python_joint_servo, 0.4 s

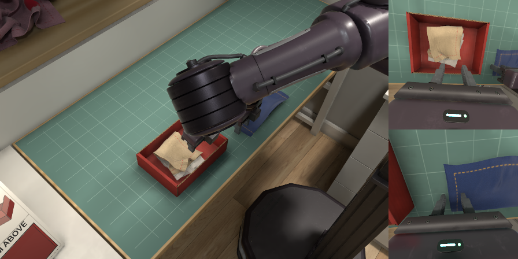R joints 24 -5 -66 54 -42 -63 -78, 348 90 13, 3 -3 -100, 1 -100 3, 37. L joints 74 68 -125 109 -28 -23 -62, 364 299 118, 21 -9 -97, -2 -100 8, 40. Torso joints 921. Base. Camera -25 783 979, 39 -47 -79, -74 -67 3
right.servo_j([0.427, -0.083, -1.144, 0.936, -0.734, -1.101, -1.365])
right.gripper.move(0.037)
left.servo_j([1.283, 1.194, -2.186, 1.903, -0.496, -0.394, -1.082])
left.gripper.move(0.040)
torso.move(0.921)
base.move(0.000, 0.000, 0.000)

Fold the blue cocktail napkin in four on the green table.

right.servo_j([0.426, -0.076, -1.147, 0.933, -0.733, -1.109, -1.361])
right.gripper.move(0.022)
left.servo_j([1.285, 1.194, -2.185, 1.906, -0.498, -0.396, -1.080])
